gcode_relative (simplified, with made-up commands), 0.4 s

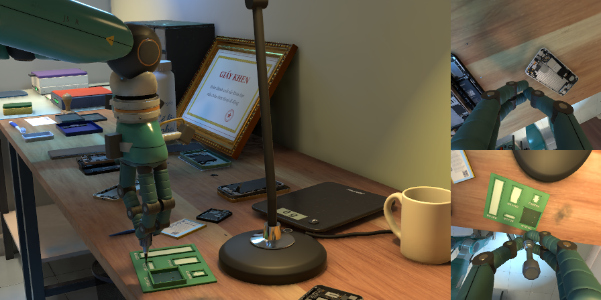R 420 -494 88, 0 0 -100, 20 -98 0, 4, tips 0 -11 144, 12 10 146, -12 11 145. L 543 1 53, -15 -16 -98, -39 -90 21, 0, tips 0 4 145, 12 -4 146, -12 -5 146. Base. Camera 172 -1256 391, 43 87 -25, 90 -45 -2

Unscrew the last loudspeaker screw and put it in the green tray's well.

T1 G91 G1 X0.0 Y0.0 Z0.0 A0.0 B0.0 C0.0 S0.0
T2 G91 G1 X-6.7 Y-17.1 Z2.7 A2.4 B-2.3 C14.8 S0.0
